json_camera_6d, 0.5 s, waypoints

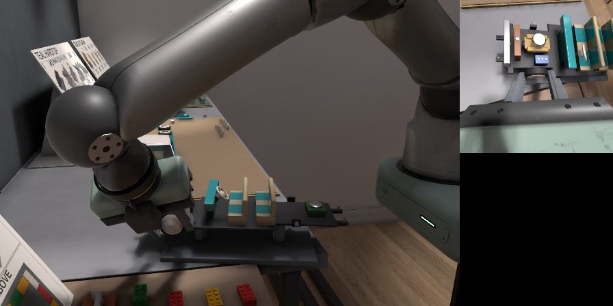R -81 98 572, 22 55 80, 97 -23 -11, 38. Base. Camera 323, 0 -95 -30
{"arm": {"position": [-0.081, 0.098, 0.572], "rotation": [-0.127, -0.802, 0.584, 0.966, -0.233, -0.109], "gripper": 0.038}, "base": [0.000, 0.000, 0.000]}

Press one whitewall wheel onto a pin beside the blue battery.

{"arm": {"position": [-0.081, 0.098, 0.572], "rotation": [-0.131, -0.805, 0.579, 0.966, -0.235, -0.108], "gripper": 0.053}, "base": [0.000, 0.000, 0.000]}
